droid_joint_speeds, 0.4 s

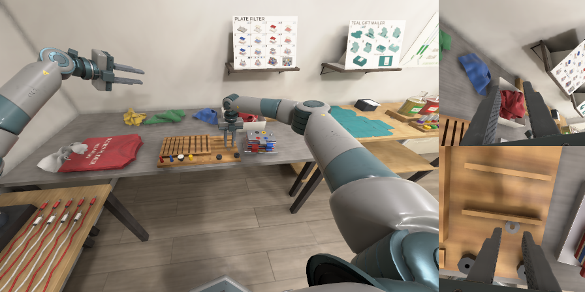R joints 86 33 -96 67 -90 81 46, 744 -289 52, 0 1 -100, -21 -98 -1, 31. L joints 87 27 -61 61 -78 49 -136, 906 92 416, 57 -74 -35, -3 -45 89, 34. Torso joints 679. Base. Head -18 41. Camera 138 -27 612, 72 -24 -66, -31 -95 0

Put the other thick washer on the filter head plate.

[-0.07, -0.01, -0.02, -0.02, -0.05, -0.09, 0.00, 0.76, 0.00, 0.00, 0.00, 0.00, 0.00, 0.00, 0.00, 0.73, 0.000, 0.000, 0.000, 0.000, 0.00, 0.00]
